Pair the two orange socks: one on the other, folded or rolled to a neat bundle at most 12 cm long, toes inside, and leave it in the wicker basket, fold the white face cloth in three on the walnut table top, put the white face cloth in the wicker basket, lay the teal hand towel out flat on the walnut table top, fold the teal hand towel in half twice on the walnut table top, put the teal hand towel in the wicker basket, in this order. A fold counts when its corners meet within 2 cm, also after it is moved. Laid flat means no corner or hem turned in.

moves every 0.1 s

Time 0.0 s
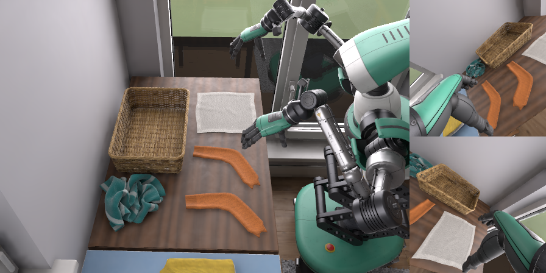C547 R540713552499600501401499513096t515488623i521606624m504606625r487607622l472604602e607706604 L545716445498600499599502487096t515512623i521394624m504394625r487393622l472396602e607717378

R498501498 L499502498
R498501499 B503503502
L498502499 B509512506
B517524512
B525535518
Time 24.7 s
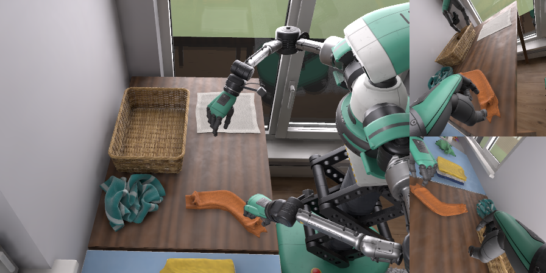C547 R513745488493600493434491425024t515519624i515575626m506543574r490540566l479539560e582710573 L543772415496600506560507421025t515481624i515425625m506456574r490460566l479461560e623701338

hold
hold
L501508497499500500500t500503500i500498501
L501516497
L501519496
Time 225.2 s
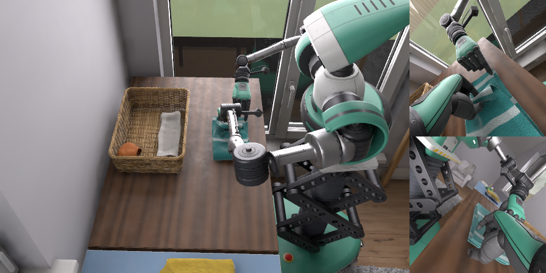C547 R540781544500594465498465406029t515516624i515577626m506543573r490541565l479539560e613724609 L526777522500600503499503400000t514462623i517446624m506455562r490457556l478458551e531707415

Rm500500502r500500502
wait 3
R500497502
R499494506
R496490513502500500500
R493488521505500500500
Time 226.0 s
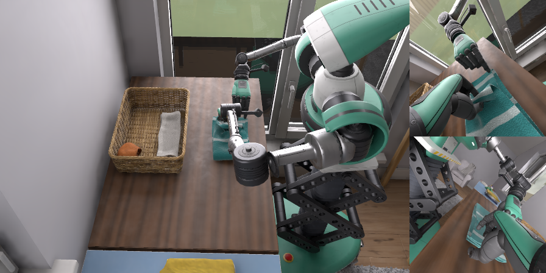C547 R539778547500594466498466406029t515517624i515577626m506544574r490540566l479539560e614723609 L526777522500600503499503400000t514462623i517446624m506455562r490457556l478458551e531707415

R487488529507500500500e491485506
R481489534509499500500
R474492536508499500500
R471495535507500499500
R473497532506500500500
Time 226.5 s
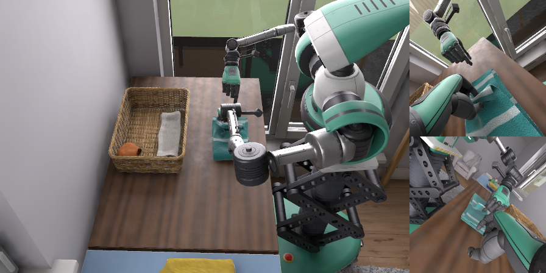C547 R528774564500598479499479402029t515517624i515577626m506544574r490540566l479539560e604713613 L526777522500600503499503400000t514462623i517446624m506455562r490457556l478458551e531707415

R478498527505500500500e483500500
R481498522504500500500e489521495
R483499516503500500500
R487498512
R494500506502500500500
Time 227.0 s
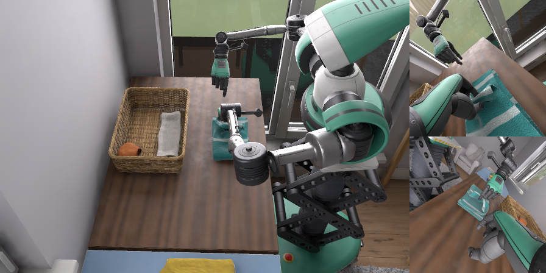C547 R518773576500599484499484401029t515517624i515577626m506544574r490540566l479539560e596718611 L526777522500600503499503400000t514462623i517446624m506455562r490457556l478458551e531707415

hold
hold
R500499500
hold
Li503515494
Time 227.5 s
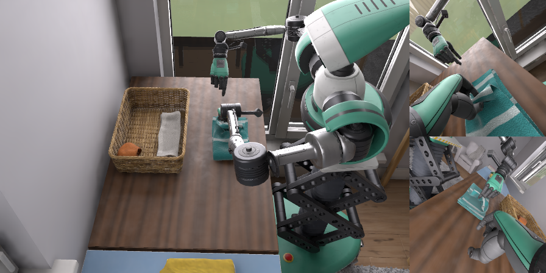C547 R517773576500599486499486401029t515517624i515577626m506544574r490540566l479539560e596718611 L526777522500600503499503400000t514462623i517446624m506455562r490457556l478458551e531707415

L501499501502500500500t502494498i501505498m500500502r500501502l501501502
L501499503503500500500t501510501i498488501m500501504r500502506l500502504
L501499505504500499500t499520501i496477501m500501507l501502507
L501500507504500499500t500522501i497476501m500501506l500501504
L502501509504500500500i499485500r500500502
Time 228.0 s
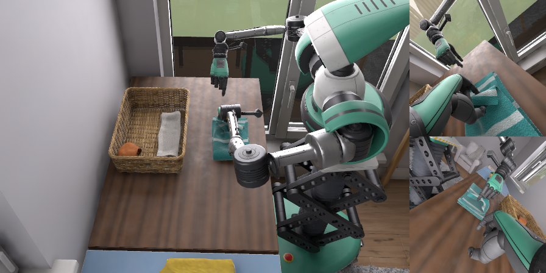C547 R517773576500599486499486401029t515517624i515577626m506544574r490540566l479539560e596718611 L526777524501600509499509400022t515478624i515427625m506456569r490459562l479460556e532709414

L503501510504500500500t500506500i500495500m500500506r500500502l500500502
L503500511504500500500
L502500511504500500500r500500502
L502500511504500500500r500500502l500500501
L502500511504500500500
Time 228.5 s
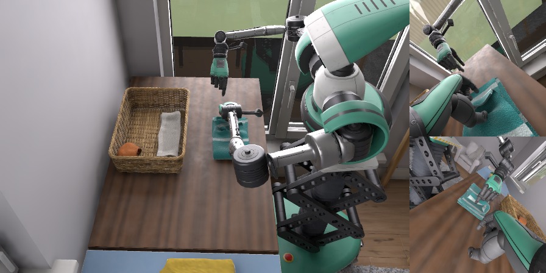C547 R517773576500599486499486401029t515517624i515577626m506544574r490540566l479539560e596718611 L527777530501599516499516401031t515484624i515422625m506456575r490459565l479460558e532712417

L502499511504500500500r500501501l500501501
L503499511504500500500r500501501
L503499511
L502500511e498499510
L502500511
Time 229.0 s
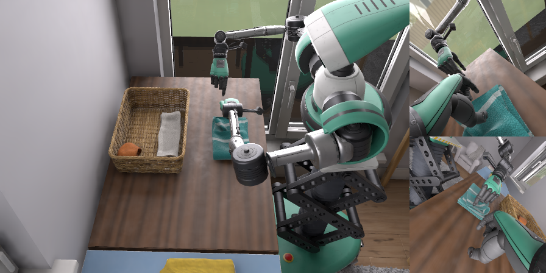C547 R517773576500599486499486401029t515517624i515577626m506544574r490540566l479539560e596718611 L529777537501598521499521402030t515484624i515422625m506456575r490460566l478461559e532714421

L503500511
hold
hold
hold
hold
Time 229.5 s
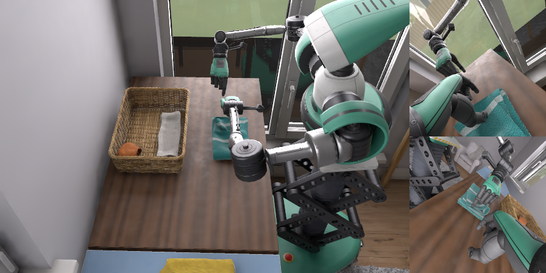C547 R517773576500599486499486401029t515517624i515577626m506544574r490540566l479539560e596718611 L529777539501598521499521402030t515484624i515422625m506456575r490460566l478461559e531714424

L500499501497498500500t500497500i500503500
L499499501494496500500t500495500i500505500
L499498502490494499500i500505500
L499498502487493499500t500496500i500504500
L500498502486492499500t500496499i500504499m500500499
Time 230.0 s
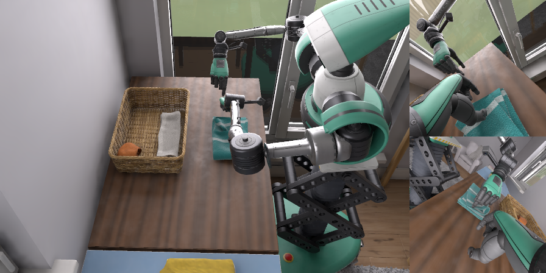C547 R517773576500599486499486401029t515517624i515577626m506544574r490540566l479539560e596718611 L529776539501600507507507400023t515480624i515427625m506456575r490460566l478461559e530711429

L499499501486492499500t500499500i500501500
L499499501486492499500t500497499i500505499
L499499501486492499500t501491498i501510498m500500497r500500497l501499498
L500499502486492498500t500499500i500501500m500500501r499500500l501500500
L500500502487493499500t500502501i500496501r500500501e504502522
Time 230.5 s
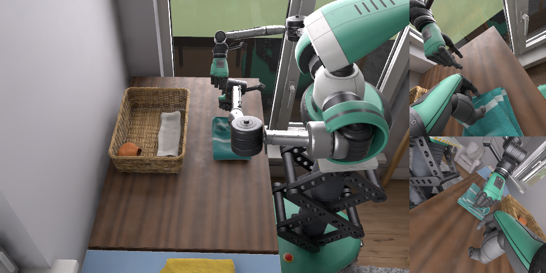C547 R517773576500599486499486401029t515517624i515577626m506544574r490540566l479539560e596718611 L529776539505598481522481404012t516472623i516436624m507456572r490460564l479461558e530705441

L500503501490496499500
L500507499492498499500i499497501e504510512
L499507499495499499500e503511508
L500505499497500499500t500501500e503510504
L500503500e502506502
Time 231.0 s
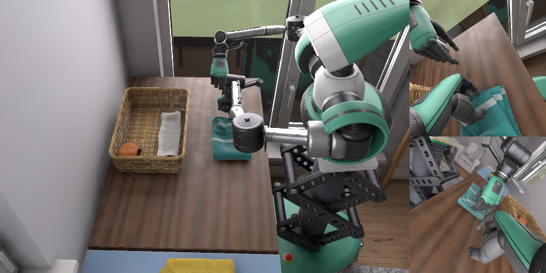C547 R517773576500599486499486401029t515517624i515577626m506544574r490540566l479539560e596718611 L529779539509595469525468409020t515477624i515429626m507456575r490460566l479461559e532710447

hold
hold
hold
L500500499501500501500t500498500i500505499
L501501499502500501500t500496500i500507499e500507493
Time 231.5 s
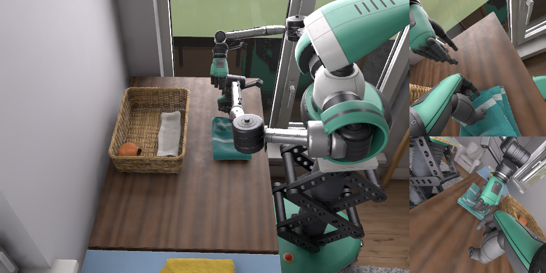C547 R517773576500599486499486401029t515517624i515577626m506544574r490540566l479539560e596718611 L529779539508595470525469408019t515477624i515431625m507456575r490460566l479461559e532711447

L501502499503500501500t500496500i500506500e500512492
L500502498503500501500t500496500i500504500e500512491
L500502499503500501500t500497500i501504500e501510492
L500502499503500501500t500497500i501506500e502510494
L501501500t500496500e502510495
